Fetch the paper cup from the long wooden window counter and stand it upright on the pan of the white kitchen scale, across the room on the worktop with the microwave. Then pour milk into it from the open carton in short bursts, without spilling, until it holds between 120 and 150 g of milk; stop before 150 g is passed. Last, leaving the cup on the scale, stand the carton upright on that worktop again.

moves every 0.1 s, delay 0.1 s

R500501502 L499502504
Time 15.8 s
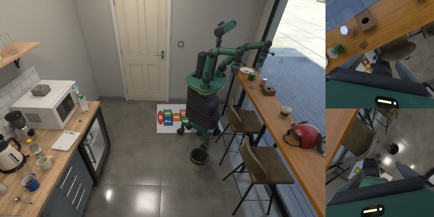C539 R678722647500600500434500425110e628678706 L765719698500600500434500425110e719688753

L499502503 B497498495
B490491483
B480483468
B471475453
B465469442
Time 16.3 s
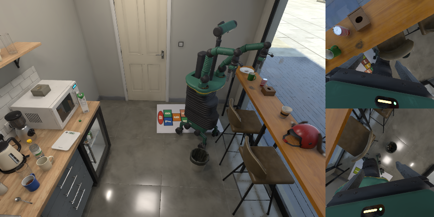C539 R666722645499600500429499430110e620678707 L757721690499600500429499430110e712688749

B461464436
B459462434
B460462435
L502504504 B464466439
B469472448
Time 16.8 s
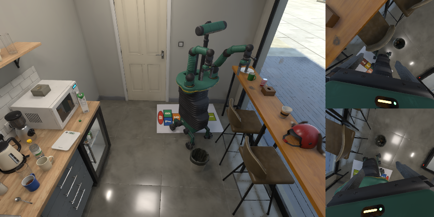C539 R603722646501600501413501450110e579678719 L702719667501600501413501450110e679687736

B476479460
B486486475
B495495489
R507501500 B504502490
B512506480
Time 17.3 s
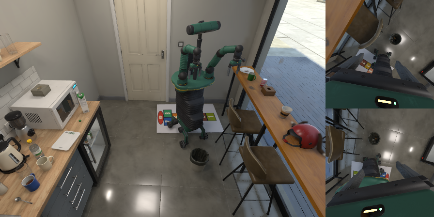C539 R580722652501600500408501460110e560678728 L681719662501600500409501460110e662687733

B519510466
L497503502 B525513453
B531515443
B535517435
B537519430
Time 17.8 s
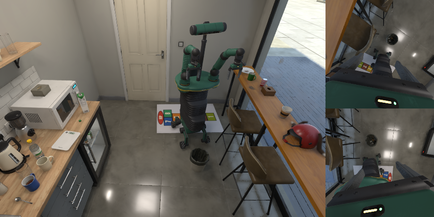C539 R574722647500600500403500476110e565678725 L675719640500600500403500476110e666687715

B538519428
B538518430
B536518434
B531516440
B526513450
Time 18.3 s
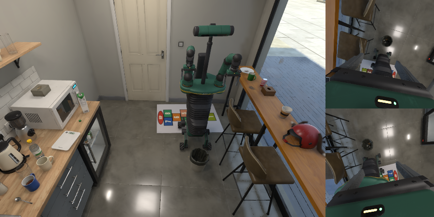C539 R560722641500600500400500504110e574678719 L655720605500600501400500504110e667687678

B520510462
B513507475
B505503489
hold
hold
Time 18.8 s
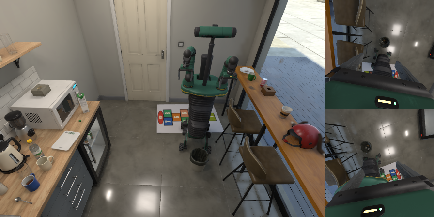C539 R555722641500600501401500513110e576678717 L647720597500600501401500513110e665687669

hold
hold
hold
hold
hold
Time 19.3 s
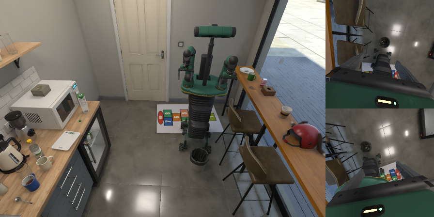C539 R555722641500600500401500513110e576678717 L646719598500600500401500512110e665687669

hold
R501502502 L508505504499499500500
L517507503497497499500
L530510502495495498500
L542512502493493498500
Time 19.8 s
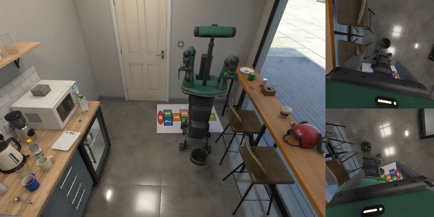C539 R555722641500600500401500513110e576678717 L651721598501600498400502510110e667685672

L550514502492491498500
R501500502 L553515502492490497500
L554516501492490497500
L553516501492491497500
L553516502492491496500
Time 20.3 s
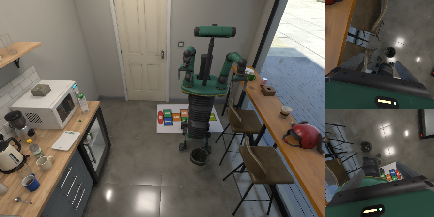C539 R555722641500600500401500513110e576678717 L678729598507599485400506492110e674680688

L553516502492490496500
L553515502491490497500
L554515502491491497500
L554515502492491496500
L554516502492490496500
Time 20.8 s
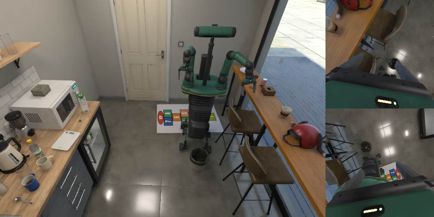C539 R555722641500600500401500513110e576678717 L707738598516595473404509474110e677678697

L553516502492490496500
L553515502492490497500
L554515502491490497500
L554515502491490496500
L554515502492490496500
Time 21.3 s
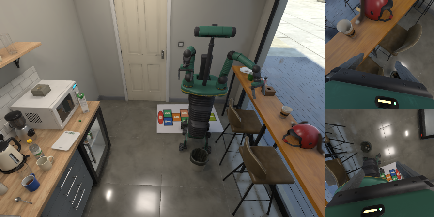C539 R555722641500600500401500513110e576678717 L736746599528589463411509455110e679678697

L553515502492491496500
L554516502492491496500
L554516503491490496500
L554515502491490497500
L554515502492490497500
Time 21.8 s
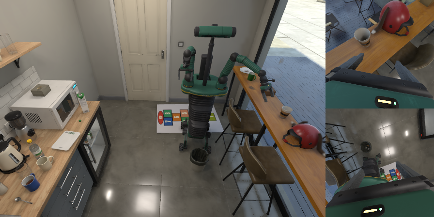C539 R555722641500600500401500513110e576678717 L768755600541580456422506438110e686681687

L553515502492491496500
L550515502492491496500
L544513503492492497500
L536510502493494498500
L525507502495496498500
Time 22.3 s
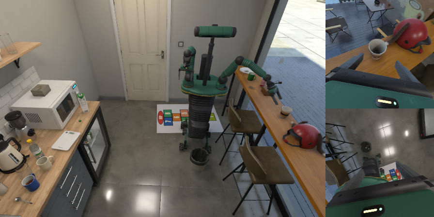C539 R555722641500600500401500513110e576678717 L791761601551573454432501427110e696685680

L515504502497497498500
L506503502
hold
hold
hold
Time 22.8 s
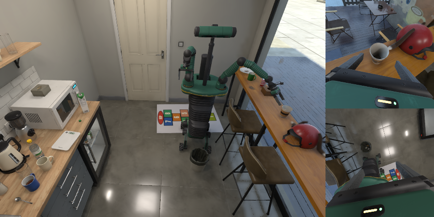C539 R555722641500600500401500513110e576678717 L797763601554570454435500424110e700687678

hold
hold
L503501505500499501500
L507501509501498502500
L514503516503497504500
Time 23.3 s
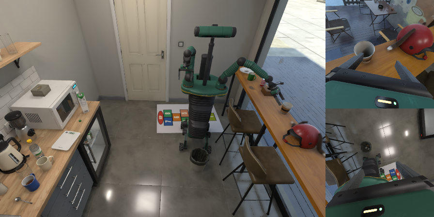C539 R555722641500600500401500513110e576678717 L798763602554571455436500423110e701687678

L519506519504496505500
L523515512503496504500
L525524502502497503500
L524529493
L520530488
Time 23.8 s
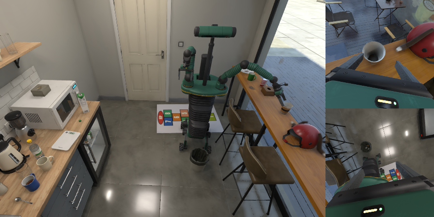C539 R555722641500600500401500513110e576678717 L809770606551577462440500420110e708693673

L517528488
L515525489
L511519492
L508514495
L505509497
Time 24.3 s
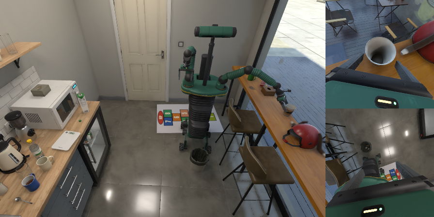C539 R555722641500600500401500512110e576678717 L818783599551577462440500420110e718704666

L502506499
L500503501
hold
hold
L501500502
L504500500
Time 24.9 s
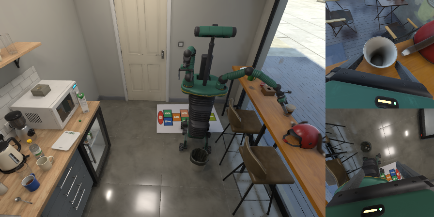C539 R555722641500600500401500513110e576678717 L820785598551577462440500420110e721707665

L509501498
L512501497
L512501498
L509501498
L506500499
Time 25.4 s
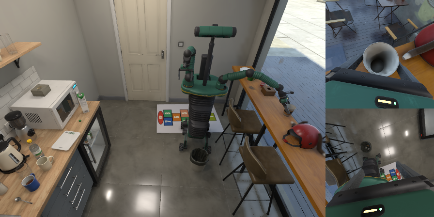C539 R555722641500600500401500513110e576678717 L825786596551577462440500420110e725714663

L503500501
L501500502
hold
hold
hold
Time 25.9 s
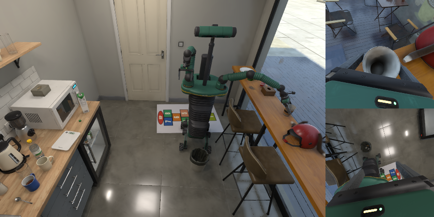C539 R555722641500600500401500513110e576678717 L827786595551577462440500420110e726715663

L498500503500500500497
hold
L499500503499500500497
hold
L499500503500500500497
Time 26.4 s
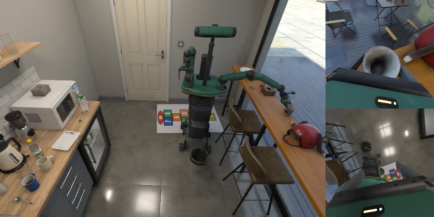C539 R555722641500600500401500513110e576678717 L827786595551577461440499420104e726715663

hold
L498500502500500500497
hold
L498500503500500500497
hold
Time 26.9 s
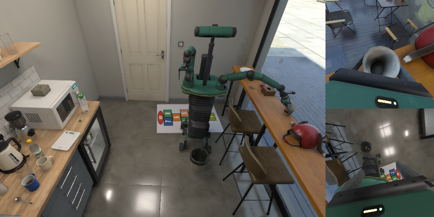C539 R555722641500600500401500513110e576678717 L827786595551577461440500420095e726715663

L499500503500500500497
hold
L499501503499500500497
hold
L498500503500500500497
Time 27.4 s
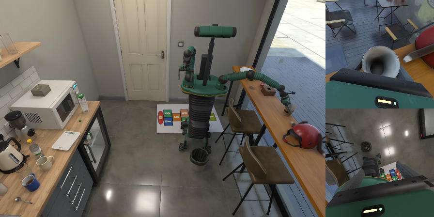C539 R555722641500600500401500513110e576678717 L827786595551577461440499420089e726715663

hold
hold
L499500502500500500497
hold
hold
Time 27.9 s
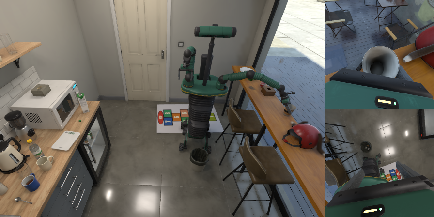C539 R555722641500600500401500513110e576678717 L827786595551577462440500420086e726715663

hold
L498500503499500500497
hold
hold
hold
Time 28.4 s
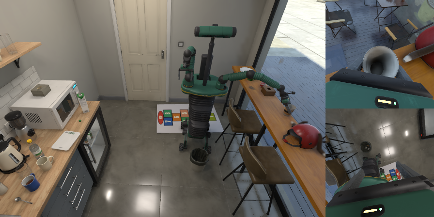C539 R555722641500600500401500513110e576678717 L827786595551577461440499420084e726715663

L499500503500500500497
L499499503
L499492503
L498483503
L497469503
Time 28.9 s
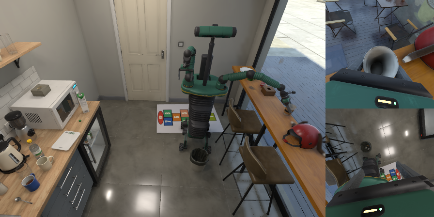C539 R555722641500600500401500513110e576678717 L827784595551577461440499420082e726715663

L495458503500500499497
L482456502501503499500
L468460502501506500500
L456469503500508500500
L448479503500510500500
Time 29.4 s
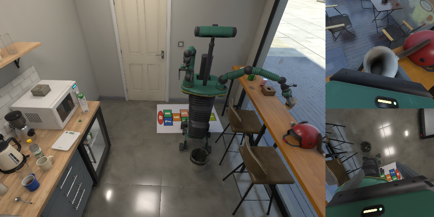C539 R555722641500600500401500513110e576678717 L816762595549576458434501425080e716701668

L444485502500511501500
L443488502500512501500
L443490502500512501497
L443490502500512501500
L443490502501511501500
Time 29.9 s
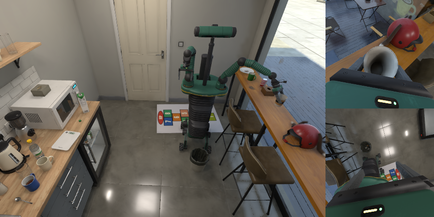C539 R555722641500600500401500513110e576678717 L789755595541576449421501438080e702688678

L443490502501511501500
L443490502500512501500
L443490502500512501500
L442490502501512501500
L442490502501512501500
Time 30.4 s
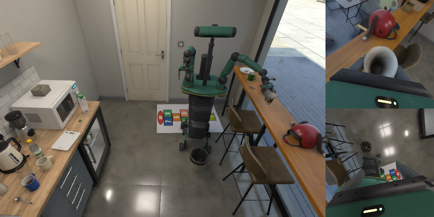C539 R555722641500600500401500513110e576678717 L756748594528576442409501458079e684679694

L443489502500512501500
L443489503500512501500
L443489503500512501500
L443490502501512501500
L443490502501512500500
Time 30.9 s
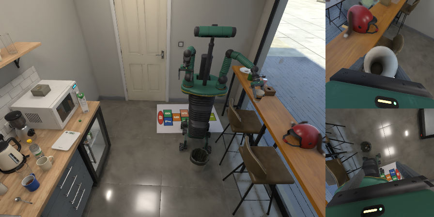C539 R555722641500600500401500513110e576678717 L728742595516576437403500476079e676678705

L442489502500512500500
L442489503500512501500
L443489503500512501500
L444489503500512500500
L446490503500511500500
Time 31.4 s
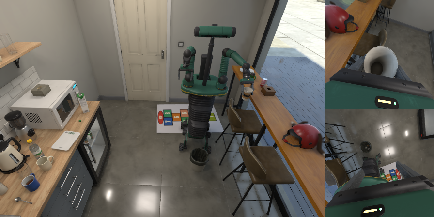C539 R555722641500600500401500513110e576678717 L698736595503576435400501497079e670678716

L452492503501510501500
L461493502500508501500
L474495502500506501500
L484497502500504500500
L493499502
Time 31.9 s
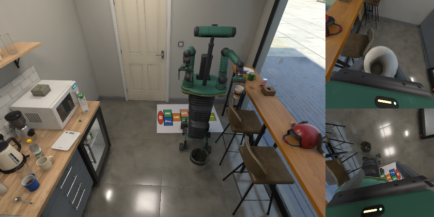C539 R555722641500600500401500513110e576678717 L677732595493576436401500511079e669679720

L498500502
L500500502500501501500
hold
hold
hold
